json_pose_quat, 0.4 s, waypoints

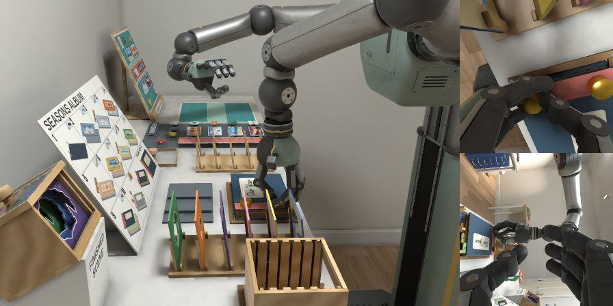R 531 -92 229, -55 84 -1, -1 0 100, 20, tips 0 -20 145, 23 18 146, 0 18 147, -23 18 147. L 439 277 44, -6 3 -100, 91 -41 -7, 12, tips 0 11 142, 23 8 139, 0 -19 146, -23 -15 147. Base. Camera 629 1123 471, -9 -93 -35, -100 9 1
{"right": {"position": [0.531, -0.092, 0.229], "rotation": [0.199, 0.206, -0.679, -0.676], "gripper": 0.020, "thumb": [0.000, -0.020, 0.145], "index": [0.023, 0.018, 0.146], "middle": [0.000, 0.018, 0.147], "ring": [-0.023, 0.018, 0.147]}, "left": {"position": [0.439, 0.277, 0.044], "rotation": [0.027, -0.840, -0.542, 0.018], "gripper": 0.012, "thumb": [0.000, 0.011, 0.142], "index": [0.023, 0.008, 0.139], "middle": [0.000, -0.019, 0.146], "ring": [-0.023, -0.015, 0.147]}, "base": [0.000, 0.000, 0.000]}

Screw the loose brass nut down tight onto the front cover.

{"right": {"rotation": [0.199, 0.206, -0.678, -0.677]}, "left": {"position": [0.440, 0.275, 0.042], "rotation": [0.029, -0.915, -0.403, 0.012], "gripper": 0.000, "thumb": [0.000, -0.014, 0.128], "index": [0.023, 0.009, 0.139], "middle": [0.000, 0.001, 0.138], "ring": [-0.023, 0.005, 0.139]}}
